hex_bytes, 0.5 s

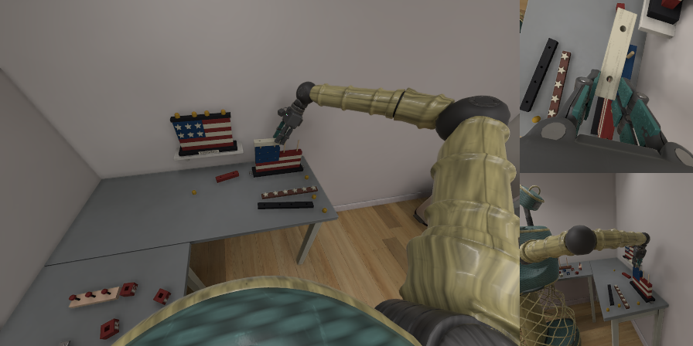R 98 468 738, -42 90 -6, -12 1 99, 30. Base. Head -12 44. Camera 726, 0 69 72, 100 0 0

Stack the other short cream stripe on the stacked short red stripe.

361A035C58487FE782FF9800800800800800
